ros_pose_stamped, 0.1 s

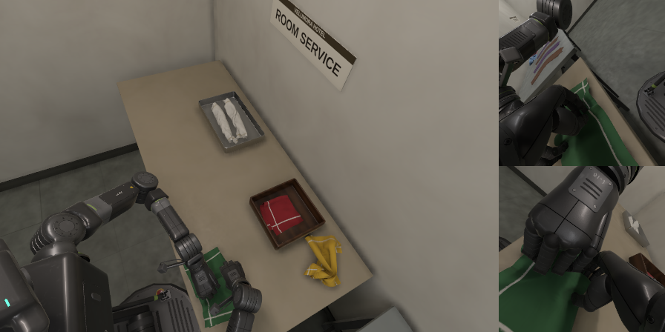R 417 19 815, 0 1 -100, -6 100 1, 39, tips 15 20 124, 21 74 125, 4 75 125, -13 72 122, -28 74 109. L 325 18 831, 9 -1 -100, -6 100 -2, 0, tips 17 -45 122, 22 -59 125, 3 -57 125, -13 -53 122, -27 -55 109. Base. Camera 341 -154 1875, 28 49 -82, 92 -39 8
right_pose: {position: {x: 0.4168, y: 0.0188, z: 0.8153}, orientation: {x: -0.029, y: 1.000, z: 0.007, w: 0.001}}
right_gripper: {position: 0.0395}
right_thumb: {thumb_x: 0.0148, thumb_y: 0.0198, thumb_z: 0.1240}
right_index: {index_x: 0.0212, index_y: 0.0739, index_z: 0.1249}
right_middle: {middle_x: 0.0039, middle_y: 0.0747, middle_z: 0.1249}
right_ring: {ring_x: -0.0127, ring_y: 0.0724, ring_z: 0.1218}
right_little: {little_x: -0.0279, little_y: 0.0740, little_z: 0.1091}
left_pose: {position: {x: 0.3248, y: 0.0185, z: 0.8307}, orientation: {x: -0.029, y: 0.999, z: -0.008, w: 0.046}}
left_gripper: {position: 0.0000}
left_thumb: {thumb_x: 0.0169, thumb_y: -0.0446, thumb_z: 0.1219}
left_index: {index_x: 0.0222, index_y: -0.0591, index_z: 0.1252}
left_middle: {middle_x: 0.0034, middle_y: -0.0566, middle_z: 0.1247}
left_ring: {ring_x: -0.0128, ring_y: -0.0532, ring_z: 0.1217}
left_little: {little_x: -0.0271, little_y: -0.0546, little_z: 0.1087}
base: {forward: 0.0000, left: 0.0000, turn_left: 0.000}

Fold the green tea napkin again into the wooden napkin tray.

right_pose: {position: {x: 0.4168, y: 0.0185, z: 0.8123}, orientation: {x: -0.029, y: 1.000, z: 0.009, w: -0.001}}
right_gripper: {position: 0.0261}
right_thumb: {thumb_x: 0.0159, thumb_y: 0.0314, thumb_z: 0.1220}
right_index: {index_x: 0.0212, index_y: 0.0684, index_z: 0.1245}
right_middle: {middle_x: 0.0039, middle_y: 0.0721, middle_z: 0.1245}
right_ring: {ring_x: -0.0127, ring_y: 0.0705, ring_z: 0.1218}
right_little: {little_x: -0.0278, little_y: 0.0717, little_z: 0.1091}
left_pose: {position: {x: 0.3251, y: 0.0186, z: 0.8307}, orientation: {x: -0.029, y: 0.999, z: -0.008, w: 0.046}}
left_thumb: {thumb_x: 0.0187, thumb_y: -0.0681, thumb_z: 0.1096}
left_index: {index_x: 0.0205, index_y: -0.0429, index_z: 0.1188}
left_middle: {middle_x: 0.0041, middle_y: -0.0483, middle_z: 0.1209}
left_ring: {ring_x: -0.0128, ring_y: -0.0540, ring_z: 0.1217}
base: {forward: 0.0000, left: 0.0001, turn_left: 0.000}
